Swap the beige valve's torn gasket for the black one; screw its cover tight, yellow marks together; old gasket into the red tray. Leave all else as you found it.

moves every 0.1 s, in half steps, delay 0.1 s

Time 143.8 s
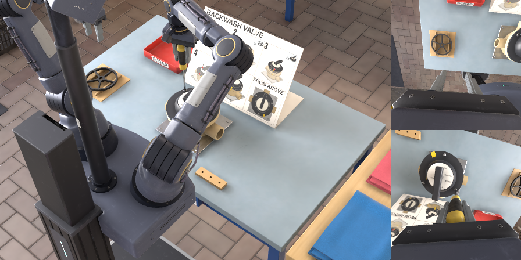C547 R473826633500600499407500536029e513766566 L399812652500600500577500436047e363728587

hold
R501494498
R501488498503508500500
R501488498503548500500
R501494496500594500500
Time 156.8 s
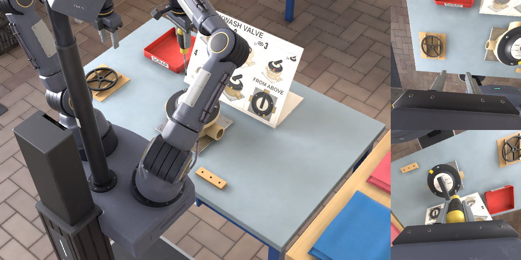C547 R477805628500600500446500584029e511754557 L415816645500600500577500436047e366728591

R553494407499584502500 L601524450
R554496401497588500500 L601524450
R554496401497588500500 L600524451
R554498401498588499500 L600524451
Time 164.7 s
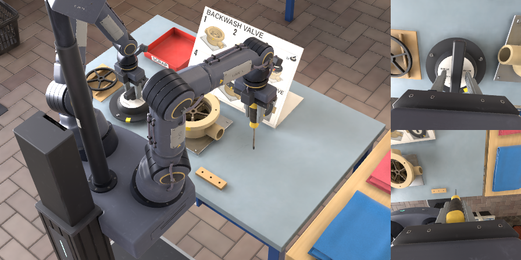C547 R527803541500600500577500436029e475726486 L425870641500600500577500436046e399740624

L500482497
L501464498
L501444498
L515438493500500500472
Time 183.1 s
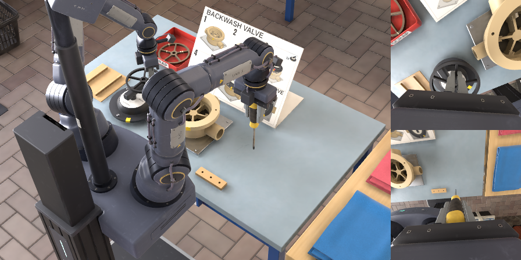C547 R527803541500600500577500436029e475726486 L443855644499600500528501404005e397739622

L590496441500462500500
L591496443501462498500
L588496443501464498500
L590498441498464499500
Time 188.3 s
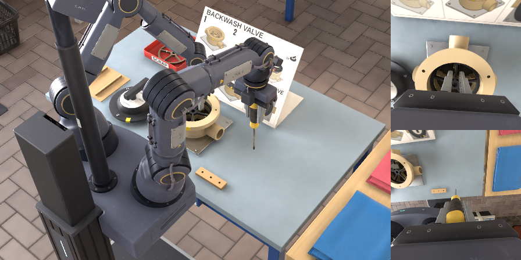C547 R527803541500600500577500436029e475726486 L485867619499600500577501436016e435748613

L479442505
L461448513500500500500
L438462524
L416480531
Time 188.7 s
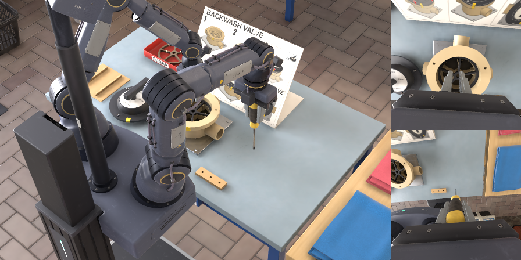C547 R527803540500600500577500436029e475726486 L481856620500600500577500436016e426742612

L404492534
L399496538
L396498538500502500500
L396498538
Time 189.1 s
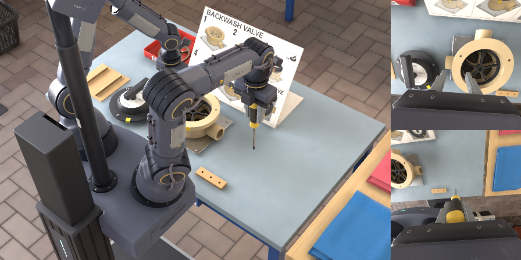C547 R527803541500600500577500436029e475726486 L462853627500600500577500436047e411736614

L399498538
L397498539500500500500
L405500535
L413498531
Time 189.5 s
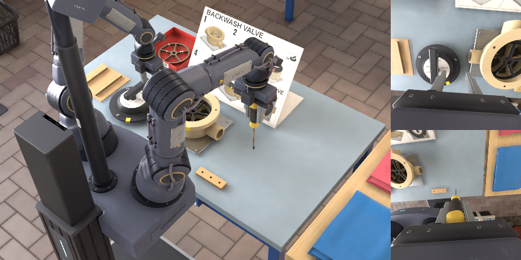C547 R527803541500600500577500436029e475726486 L440853635501600500577500436047e396733614

L435498522
L458498514
L481500506
L493498503
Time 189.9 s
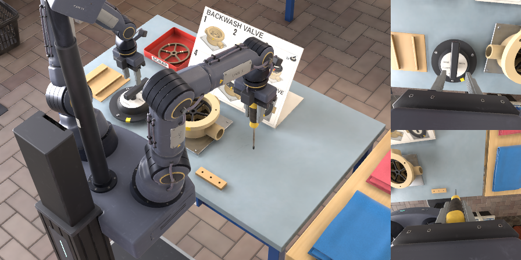C547 R527803541500600500577500436029e475726486 L426853641501600500576499436047e387732613

hold
L498498499
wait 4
L500500497
hold
hold
hold
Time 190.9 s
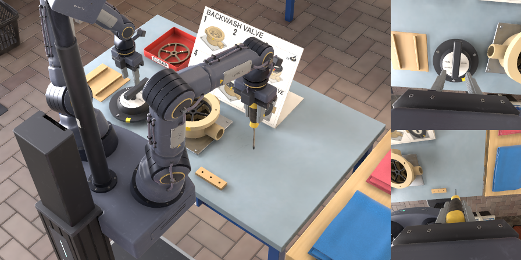C547 R527803541500600500577500436029e475726486 L425853641500600500577500436047e387732613

L500506497
L500514497
L500528497
L498542499
L498550499
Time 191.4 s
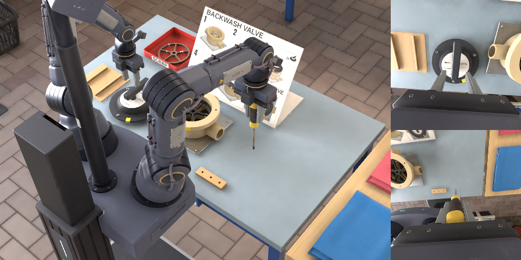C547 R527803541500600500577500436029e475726486 L425857641500600500577500436047e389734615

L500550497
L500544497
L498534499
L498520499
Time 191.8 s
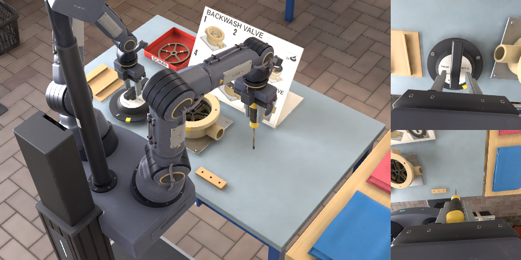C547 R527803541500600500577500436029e475726486 L426866641500600500577500436047e397738622

L498510499500500500500
hold
hold
L498498499500500500460
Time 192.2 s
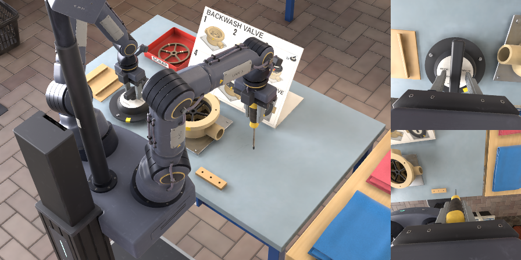C547 R527803541500600500577500436029e475726486 L425870641500600500577500436047e399740624

L498498499500500500460
L498500499500500500460
L498500499500500500460
L498498499500500500472
hold
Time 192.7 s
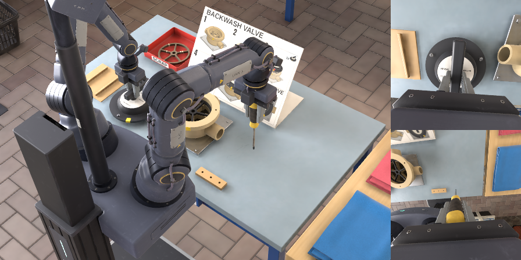C547 R527803541500600500577500436029e475726486 L425870641500600500577500436024e399740624

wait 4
L498492499
L498482499
L500462500
L498442499
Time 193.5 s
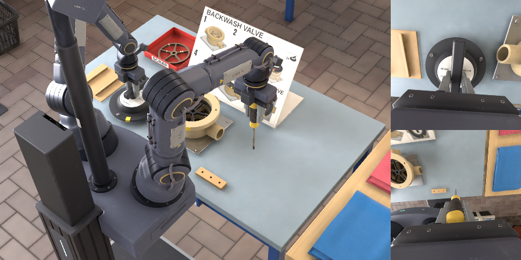C547 R527803541500600500577500436029e475726486 L425868641500600500577500436024e398739623

L501420498
L500408497
L505406496
L513414492
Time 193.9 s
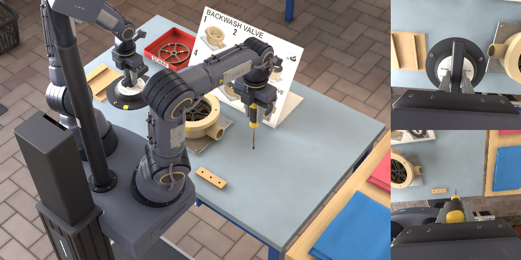C547 R527803541500600500577500436029e475726486 L425852641500600499577500436024e388733613

L532436484
L553456474
L570478465
L582492458
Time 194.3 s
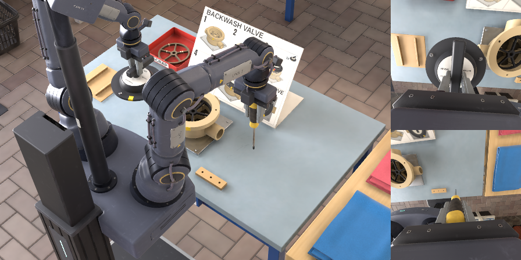C547 R527803541500600500577500436029e475726486 L434840637500600500576500436024e383730606

L590498454
L590498454
L587498455
L587496455
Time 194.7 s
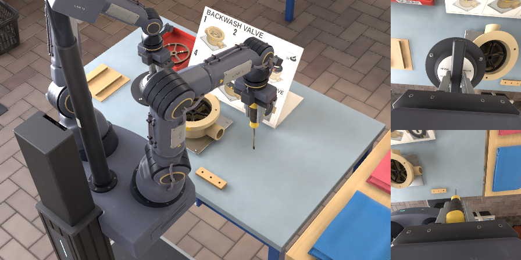C547 R527803541500600500577500436029e475726486 L453840628500600500577500436024e394731609

L586496456
L589498456
L581502460
L567506465
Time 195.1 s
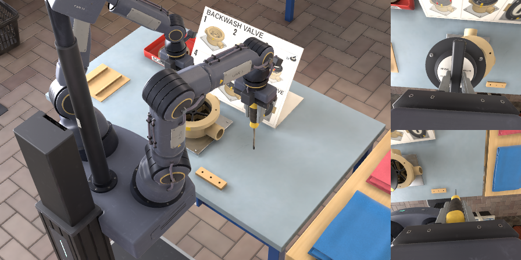C547 R527803541500600500577500436029e475726486 L469840620500600500577500436024e409733609

L545512476
L525516486
L509514494
L501508498e506506509
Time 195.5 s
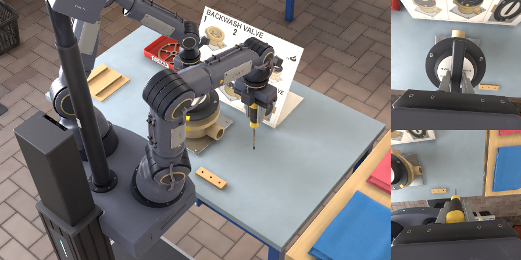C547 R527803541500600500577500436029e475726486 L481844614500600500576500436024e419736609

hold
L496500499
hold
L498496499
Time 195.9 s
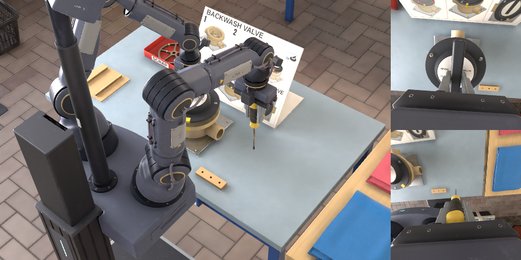C547 R527803541500600500577500436029e475726486 L481845614500600500577500436024e420737610

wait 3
L497498500
L498504499500498500500
L498508499
L498508499
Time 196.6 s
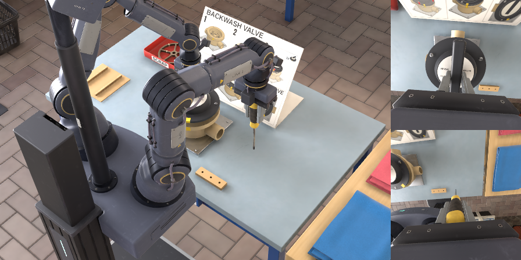C547 R527803541500600500577500436029e475726486 L481846614500600500577500436024e421737610

L496506499
L496508499
L497508500
L498508499
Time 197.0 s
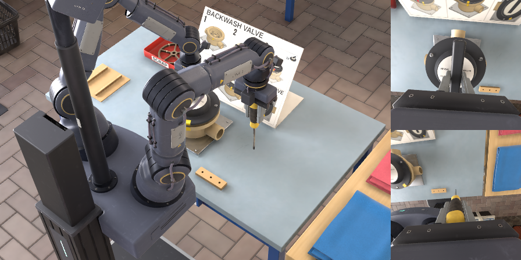C547 R527803541500600500577500436029e475726486 L481848614500600500577500436024e422738610

L498508499
L498508499
L497506500
L496506499
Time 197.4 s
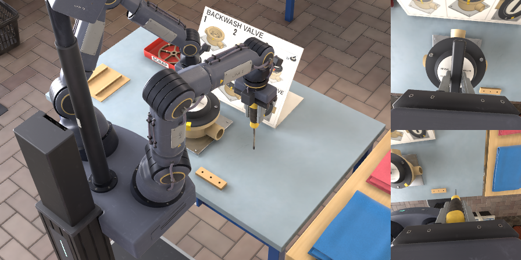C547 R527803541500600500577500436029e475726486 L481850614500600500577500436024e423739611

hold
L497496500
hold
hold
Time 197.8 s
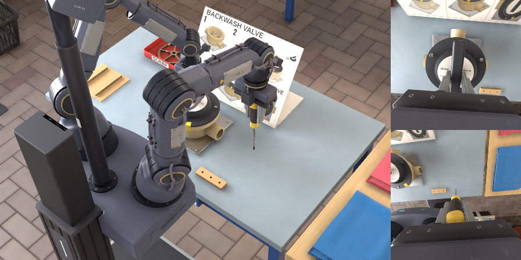C547 R528803541500600500577500436029e475726486 L481850614500600500577500436024e423739611

hold
hold
hold
L497500498500500500522
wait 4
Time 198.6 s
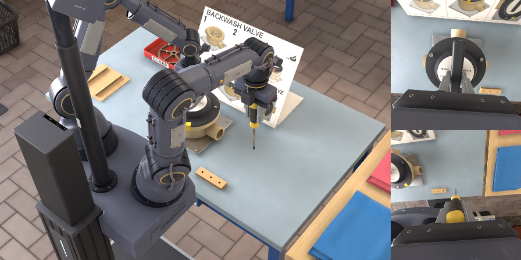C547 R527803541500600500577500436029e475726486 L481850614500600500577500436031e423739611

hold
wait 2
L498490499
L498478499
L497460500
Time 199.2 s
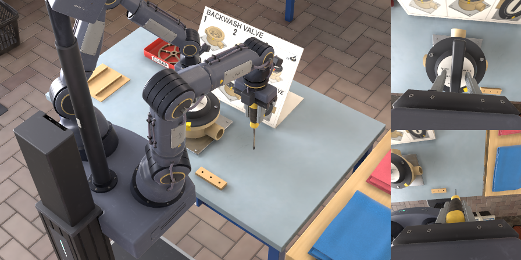C547 R527803541500600500577500436029e475726486 L481851614500600500577500436046e423739610

L493438503
R495498504500492500500 L480428508
R491502516500480500500 L458434517
R485506534500458500500 L434446529
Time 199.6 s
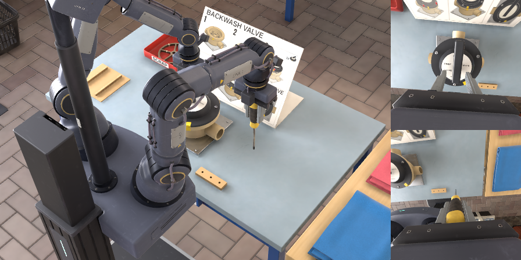C547 R527803541500600500577500436029e475726486 L480841614500600500577500436046e416735609

R478510551500432500500 L415460539500500500500
R473514564501412498500 L401468544
R470516572503404500500 L401474544
R469516576502396501500 L400474546
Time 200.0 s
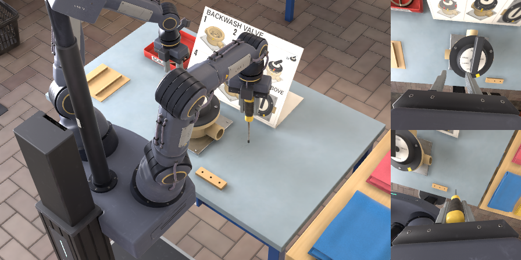C547 R524806551500600499598500478029e483727487 L463829622500600500577499436046e398730607

R471516578502396501500 L400474546
R469516576503398500500 L399474543
R468518578501398498500 L398472545
R468518578500398500500 L398472545
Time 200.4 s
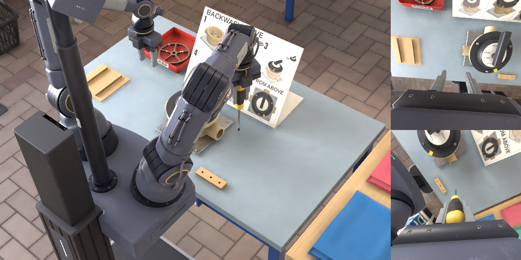C547 R517809567499600500585501552029e497729495 L442824632501600500577499436046e380728601

R468516578502398501500e575532564 L401474544
R468516578502396501500 L401474544502500501500
R468518578503396500500 L401472544
R468518578503398500500 L402474543
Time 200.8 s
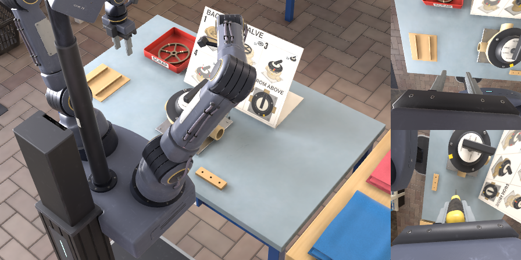C547 R511813584499600499526501597029e513736509 L421818642501600500577499436046e368727593

R468516578501396498500 L409476540
R468518575500400500500 L427480533
R469522569502406501500 L448484521
R476524554502422501500 L470490510
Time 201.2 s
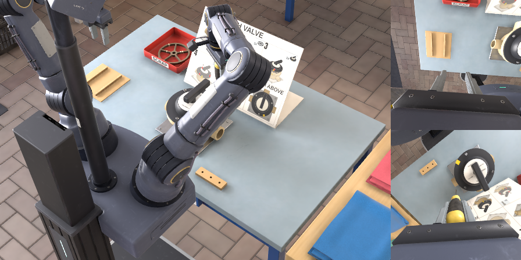C547 R504817601500600499452501588029e522745527 L402814650501600500577499436046e364727587

R483522534503446500500
R491518516501468498500
R498512503
R498508499
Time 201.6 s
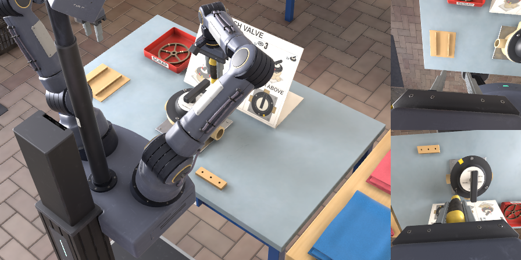C547 R500822610500600500421500562029e524752537 L398813652501600500577500436046e363727586

R500502497502500501500
hold
R500498497500500500500
R500498497
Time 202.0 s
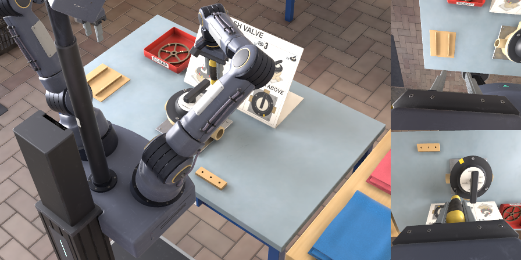C547 R500824610500600500419500559029e525752537 L398813652500600500577500436046e363727586

hold
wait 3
R502498497
hold
hold
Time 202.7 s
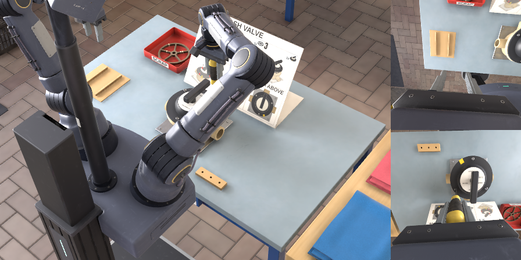C547 R500824610500600500419500559029e525752537 L398813652500600500577500436046e364727586

hold
R500502497
R500506497e506510505
R500510497
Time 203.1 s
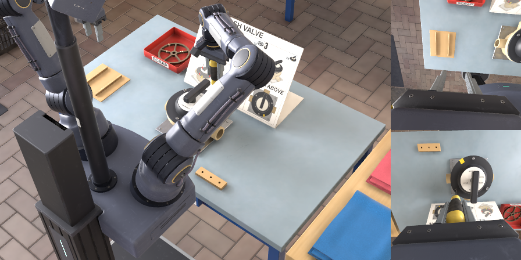C547 R500824610500600500419500559029e525752537 L398813652500600500577500436046e364727586

R500512497500508500500
R500506497500550500500
R501504496500594500500
R501504496500618500500
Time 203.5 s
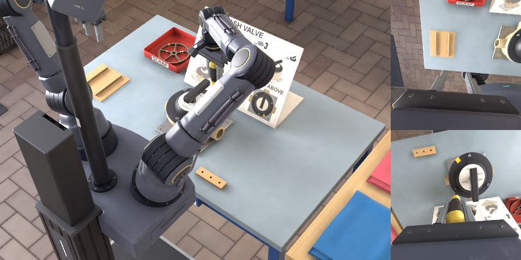C547 R501825610500600500435500576029e525753537 L398813652500600500577500436046e364727586

R501504496500624500500
R499504494500624500500
R499504494500624500500e478480499
R499504494500624500500
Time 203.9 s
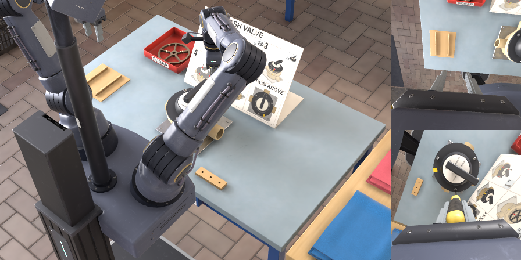C547 R501825610500600500507500600029e519746536 L398813652500600500577500436046e364727587

R499504494500624500500
R498504496500624500500
R498504496500624500500
R498504496500624500500
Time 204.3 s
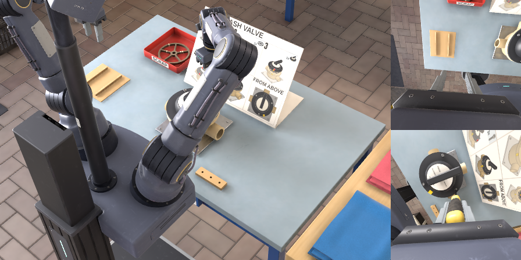C547 R500825609500600500588500548029e514742536 L398813652500600500577500436046e364727587

R498504496500624500500
R495504496500624500500
R497504498500624500500e476490505
R497504498500622500500
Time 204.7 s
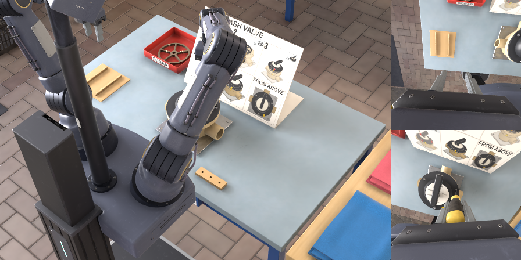C547 R500825609500600500592500461029e507738536 L398813652500600500577500436046e364727587

R497504498500624500500
R497504498500626500500
R498504499498624499500
R498504499500622500500
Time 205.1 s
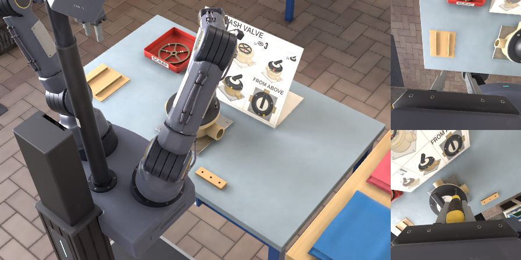C547 R499826609500600501527500404029e502735537 L398813652500600500577500436046e364728587

R500506500500624500500
R500506500500622500500
R501504498499614502500e479496512
R500504497500576500500
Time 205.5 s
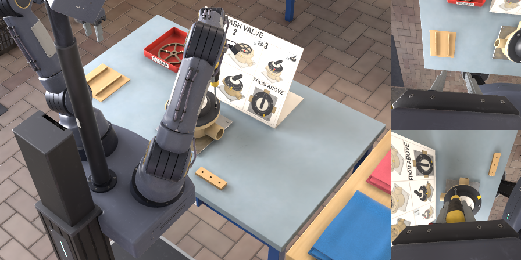C547 R499826610500600500443500418029e495733539 L398813652500600500577500436046e364728587

R500504497500530500500
hold
hold
R500496497
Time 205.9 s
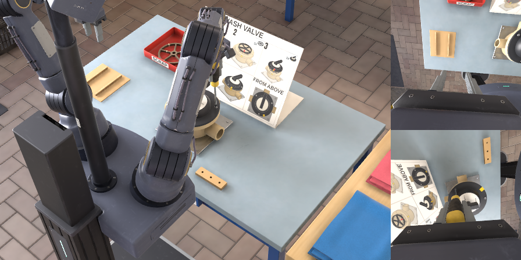C547 R500826610500600500426500433029e494733539 L398813652500600500577500436046e364727587

R498490496500492500500
R498488496500450500500
R499492494500406500500
R501498496500382500500
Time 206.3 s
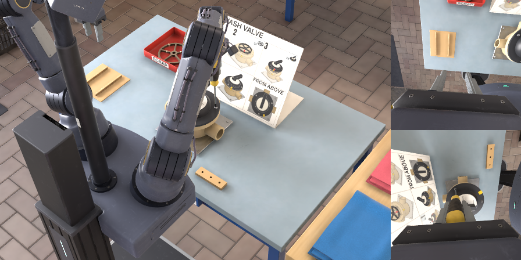C547 R499824610500600500436500423029e494733539 L398813652500600500577500436046e364727586

R499498494500380500500
R499498494500376500500
R499498494500378500500
R501500496500378500500e534516495
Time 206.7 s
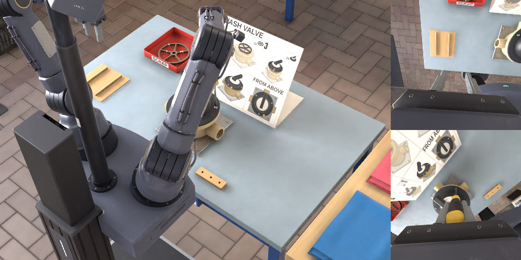C547 R499824609500600500529500404029e500734537 L398813652500600500577500436046e363727586

R501500496500380500500
R504498495500378500500
R504498495500376500500
R502498497500378500500
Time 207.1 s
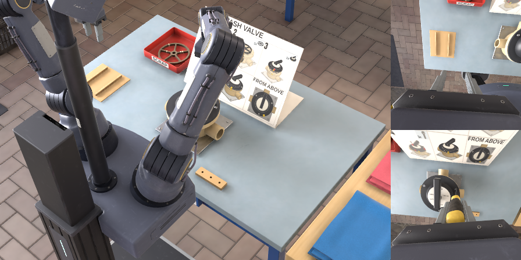C547 R500824609500600500593500462029e506737536 L398813652500600500577500436046e363728586

R501500498500378500500
R501500498500376500500
R503498500500376500500e533522502
R503498500500378500500
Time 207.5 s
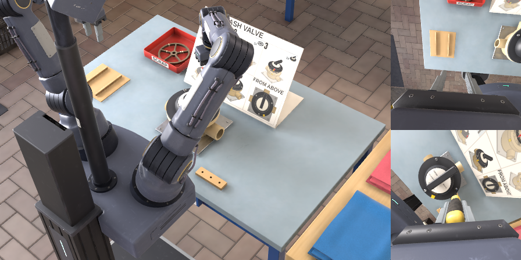C547 R500824609500600500592500538029e511740535 L398813652500600500577500436046e363728586

R501498498500378500500
R500498500500380500500
R500498500500380500500
R500500500500378500500e530528502
